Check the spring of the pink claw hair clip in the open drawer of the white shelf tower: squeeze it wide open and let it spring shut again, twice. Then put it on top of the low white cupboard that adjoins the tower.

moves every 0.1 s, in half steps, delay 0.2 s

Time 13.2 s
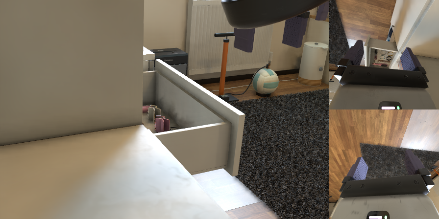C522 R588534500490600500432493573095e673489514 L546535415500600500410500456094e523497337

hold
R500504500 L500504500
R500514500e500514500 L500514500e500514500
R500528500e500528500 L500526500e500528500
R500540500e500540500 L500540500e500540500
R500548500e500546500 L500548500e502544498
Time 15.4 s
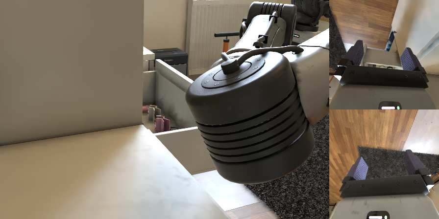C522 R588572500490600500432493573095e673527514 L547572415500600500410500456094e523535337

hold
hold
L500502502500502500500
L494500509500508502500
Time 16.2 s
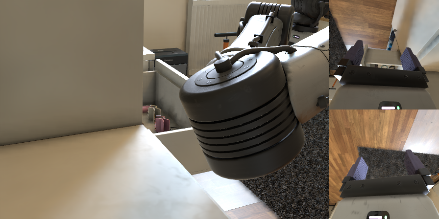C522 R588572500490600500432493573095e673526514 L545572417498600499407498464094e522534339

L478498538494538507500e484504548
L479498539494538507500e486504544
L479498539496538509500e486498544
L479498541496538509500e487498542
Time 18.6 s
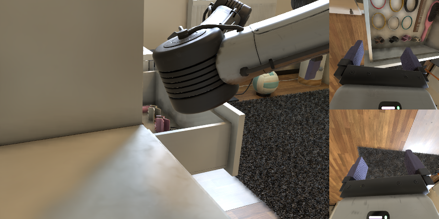C522 R588571500490600500432493573095e673527514 L518573468463592513477477595094e514537383

L481510541494538507500
L479510541496538507500e504506517
L479512541496538509500
L481512541496536509500
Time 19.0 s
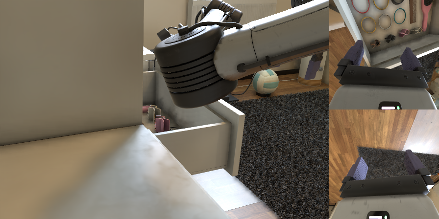C522 R588571500490600500432493573095e673527514 L514575476462590520504480598094e514536387

L483510541496536509500
L481510541496538509500
L481510541496538509500
L481510541496538509500
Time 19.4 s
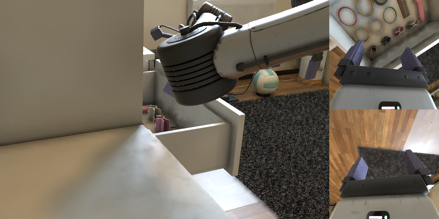C522 R588571500490600500432493573095e673527514 L510577485462589527531485594094e515537391

L483510541496536507500
L483510541494536507500
L483510541494536509500
L482510537496536509500
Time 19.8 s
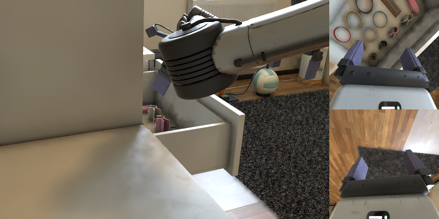C522 R588572500490600500432493573095e673527514 L506580494465587534556491582094e515536396

L484510535496534507500
L488508528497528505500
L491504523499520506500
L496502511499510504500
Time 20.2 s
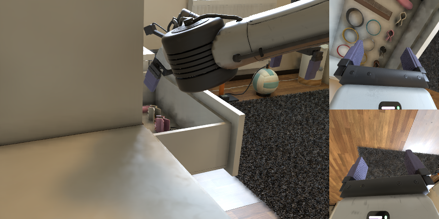C522 R588572500490600500432493573095e673527514 L503582502469587539575498566094e517536402

L497502503
hold
hold
L505506505493506494460
L510514510486510491460
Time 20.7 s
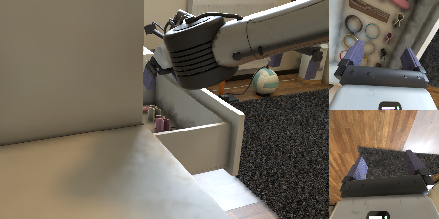C522 R588572500490600500432493573095e673527514 L502582504470587540580500560094e517535404

L515526515478514487460
L517536518475516484460
L515558515477514485460
L512574511484512490468
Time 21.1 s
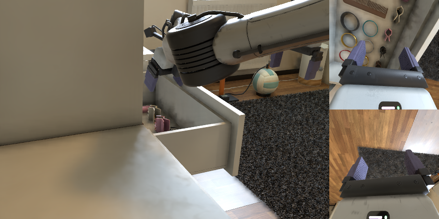C522 R587572500490600500432493573095e673527514 L504586506479593532584500554075e520536412

L507576504491506496500
L502558500496502499500
L500532500
hold
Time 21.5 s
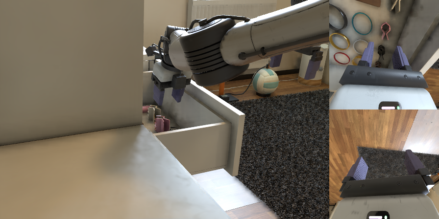C522 R588572500490600500432493573095e673527514 L506599508487596523588500548044e525539418

hold
L498500500
L500504500
L503518503
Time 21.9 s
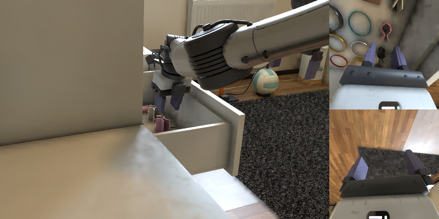C522 R587571500490600500432493573095e673527514 L506603508487597523588500548039e526541419

L505534505
L507544506
L505546505
L503542503
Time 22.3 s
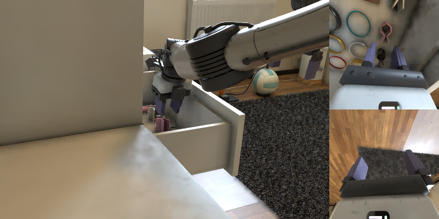C522 R587572500490599500432493573095e673527514 L506606509487597522588500548039e528542421

L500536500
L500530500
L500524500
hold
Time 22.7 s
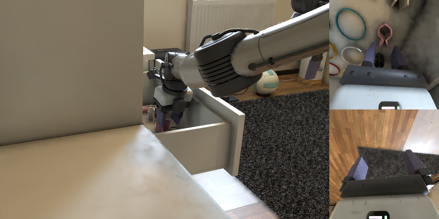C522 R588572500490600500432493573095e673527514 L507616509487597523588500548039e533546424

L500504500
hold
L500500500500500500476
hold
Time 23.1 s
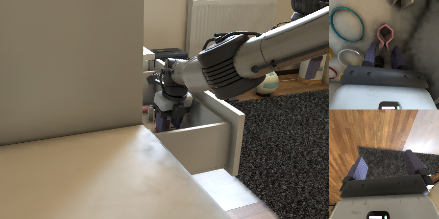C522 R588572500490600500432493573095e673527514 L507618509487597523588500548039e533547425

hold
hold
hold
hold
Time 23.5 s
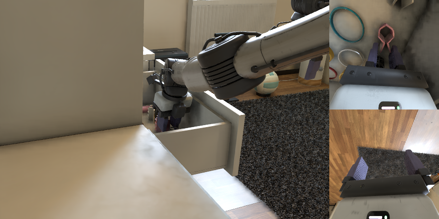C522 R588572500490600500432493573095e673527514 L507618509487597523588500548026e533547425

hold
L500500500500500500496
hold
hold
hold
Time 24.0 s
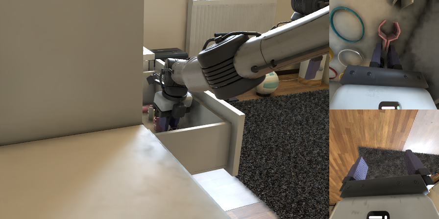C522 R588572500490600500432493573095e673527514 L507618509487597523588500548018e533547425

hold
hold
L500500500500500500514
hold
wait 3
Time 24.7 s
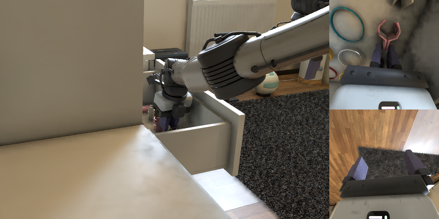C522 R588572500490600500432493573095e673527514 L507618509487597523588500548028e533547425

hold
L500500500500500500484
hold
hold
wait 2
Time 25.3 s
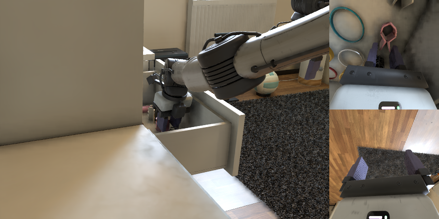C522 R588572500490600500432493573095e673527514 L507618509487597523588500548029e533547425

hold
hold
L500500500500500500496
hold
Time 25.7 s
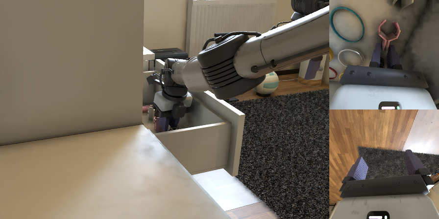C522 R588572500490600500432493573095e673527514 L507618509487597523588500548018e533547425

hold
hold
L500500500500500500513
hold
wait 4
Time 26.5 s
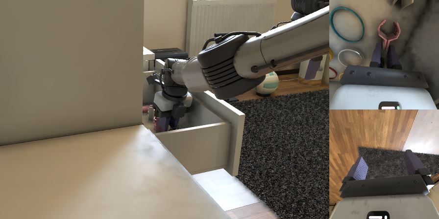C522 R588572500490600500432493573095e673527514 L507618509487597523588500548018e533547425

L500500500500500500492
hold
hold
hold
hold
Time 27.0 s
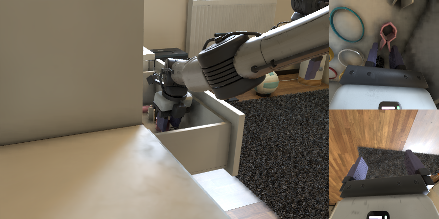C522 R588572500490600500432493573095e673527514 L507618509487597523588500548031e533547425

hold
L500492500
L500478500
L500462500
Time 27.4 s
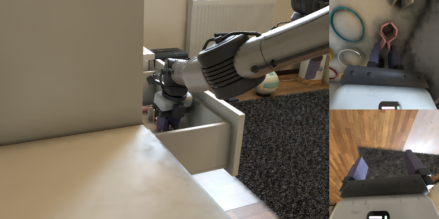C522 R588572500490600500432493573095e673527514 L507618509487597523588500548024e533547425

L498450500
L498446500
L500450500
L500464500
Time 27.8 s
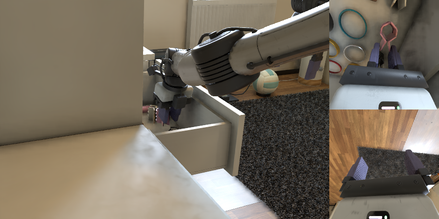C522 R587572500490599500432493573095e673527514 L507609509487597523588500548024e529543421

hold
L500496500
hold
hold
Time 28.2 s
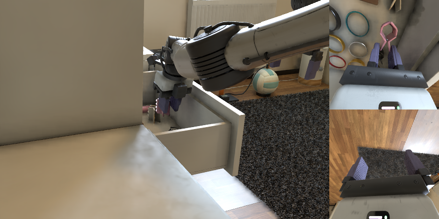C522 R588572500490600500432493573095e673527514 L507604509487597523588500548024e527542420

L504476482500494500500
L508450463500488500500
L509430447500484500500
L511422437500482500500
L513418431500480500500
